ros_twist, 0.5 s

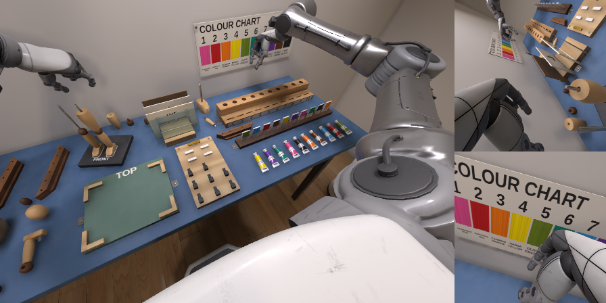R 741 -484 165, 6 34 -94, 99 -14 1, 19, tips 14 26 134, 16 76 136, 6 47 80, -11 44 71. L 761 160 217, 52 7 -85, -9 100 2, 34, tips 13 -16 134, 16 -86 135, 7 -47 80, -11 -43 71. Base. Head -27 52. Camera 123 -36 507, 54 -28 -79, -45 -89 0

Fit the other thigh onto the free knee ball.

right_twist: {linear: {x: 0.000, y: 0.000, z: 0.000}, angular: {x: 0.00, y: 0.00, z: 0.00}}
right_gripper: {position: 0.019}
right_thumb: {thumb_x: 0.000, thumb_y: 0.000, thumb_z: 0.000}
right_index: {index_x: 0.000, index_y: 0.000, index_z: 0.000}
right_middle: {middle_x: 0.000, middle_y: 0.000, middle_z: 0.000}
right_ring: {ring_x: 0.000, ring_y: 0.000, ring_z: 0.000}
left_twist: {linear: {x: 0.010, y: -0.014, z: -0.132}, angular: {x: -0.04, y: 0.24, z: -0.56}}
left_gripper: {position: 0.034}
left_thumb: {thumb_x: 0.000, thumb_y: 0.000, thumb_z: 0.000}
left_index: {index_x: 0.000, index_y: 0.000, index_z: 0.000}
left_middle: {middle_x: 0.000, middle_y: 0.000, middle_z: 0.000}
left_ring: {ring_x: 0.000, ring_y: 0.000, ring_z: 0.000}
cmd_vel: {linear: {x: 0.000, y: 0.000}, angular: {z: 0.000}}
head: {pan: 0.00, tilt: 0.00}
